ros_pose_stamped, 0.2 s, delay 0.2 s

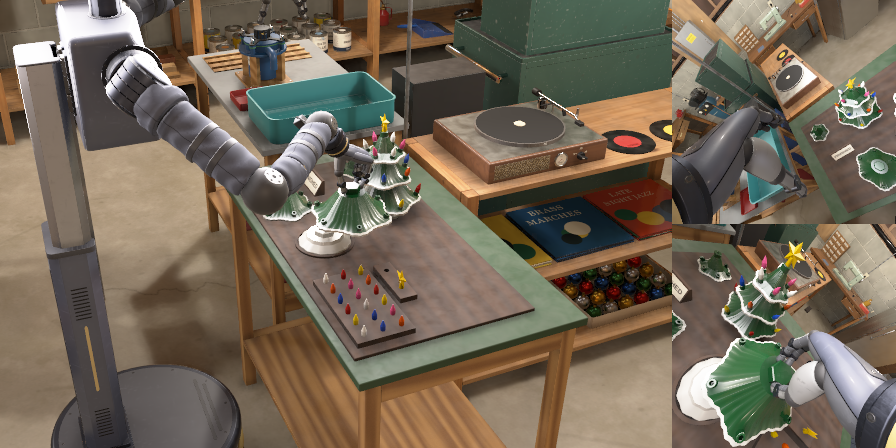R 564 -151 995, 0 -1 -100, 94 34 0, 32, tips 15 23 124, 24 70 126, 6 70 125, -10 42 56, -22 42 51. L 521 241 1308, 0 0 -100, -100 0 0, 96, tips 15 12 123, 21 -106 124, 4 -106 125, -13 -107 122, -28 -104 102. Base. Camera -143 -1928 2037, 30 80 -52, 94 -35 -1
right_pose: {position: {x: 0.5636, y: -0.1508, z: 0.9946}, orientation: {x: 0.573, y: 0.819, z: -0.001, w: 0.004}}
right_gripper: {position: 0.0322}
right_thumb: {thumb_x: 0.0149, thumb_y: 0.0230, thumb_z: 0.1242}
right_index: {index_x: 0.0244, index_y: 0.0700, index_z: 0.1255}
right_middle: {middle_x: 0.0060, middle_y: 0.0704, middle_z: 0.1252}
right_ring: {ring_x: -0.0101, ring_y: 0.0423, ring_z: 0.0561}
right_little: {little_x: -0.0220, little_y: 0.0422, little_z: 0.0510}
left_pose: {position: {x: 0.5214, y: 0.2408, z: 1.3076}, orientation: {x: 0.707, y: -0.707, z: -0.001, w: 0.001}}
left_gripper: {position: 0.0960}
left_thumb: {thumb_x: 0.0151, thumb_y: 0.0120, thumb_z: 0.1231}
left_index: {index_x: 0.0211, index_y: -0.1057, index_z: 0.1242}
left_middle: {middle_x: 0.0040, middle_y: -0.1062, middle_z: 0.1253}
left_ring: {ring_x: -0.0125, ring_y: -0.1069, ring_z: 0.1215}
left_little: {little_x: -0.0281, little_y: -0.1044, little_z: 0.1022}
base: {forward: 0.0000, left: 0.0000, turn_left: 0.000}

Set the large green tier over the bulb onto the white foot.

right_pose: {position: {x: 0.5137, y: -0.1018, z: 0.9952}, orientation: {x: 0.493, y: 0.870, z: 0.002, w: 0.001}}
right_gripper: {position: 0.0173}
right_thumb: {thumb_x: 0.0173, thumb_y: 0.0502, thumb_z: 0.1151}
right_index: {index_x: 0.0224, index_y: 0.0543, index_z: 0.1213}
right_middle: {middle_x: 0.0055, middle_y: 0.0575, middle_z: 0.1207}
right_ring: {ring_x: -0.0106, ring_y: 0.0418, ring_z: 0.0567}
right_little: {little_x: -0.0216, little_y: 0.0422, little_z: 0.0508}
left_pose: {position: {x: 0.5203, y: 0.2411, z: 1.3082}, orientation: {x: 0.707, y: -0.707, z: 0.000, w: 0.000}}
